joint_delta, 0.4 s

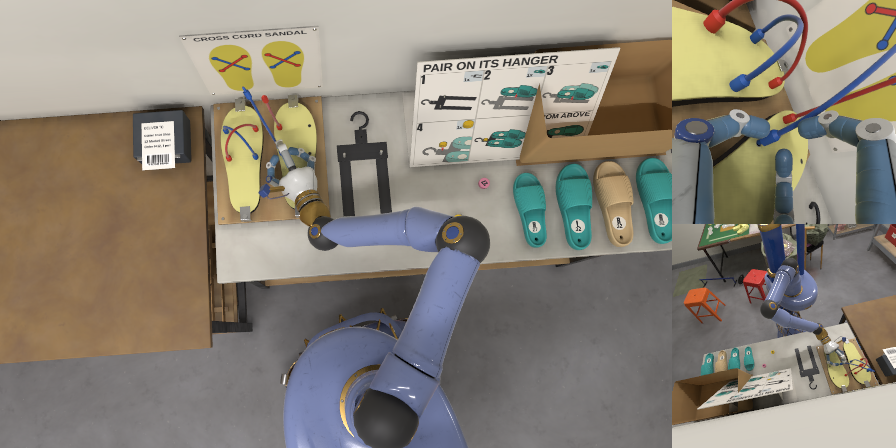R joints 52 86 52 114 -14 -56 1, 667 -7 824, 95 8 -32, 23 -85 47, 31, tips 0 -24 133, 20 12 133, -21 12 133. Torso joints 538. Base. Camera 230 20 2160, 16 -6 -98, -37 -93 -1

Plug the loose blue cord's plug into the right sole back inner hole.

R488470507489558533490499t500499500i499499500m501500500 B500500500
